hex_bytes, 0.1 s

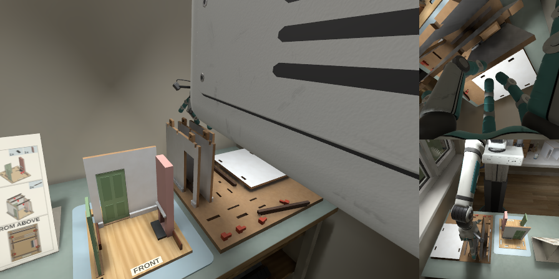R -16 216 748, 0 100 0, 85 0 52, 23, tips 0 -20 146, 112 -37 129, 12 16 147, -11 16 147, -111 -36 131. Base. Camera 469, 2 36 93, 100 -5 0

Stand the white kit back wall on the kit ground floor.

7FD7FD8078077F7807DA7800800800800800800800800800800800800800800800800800800
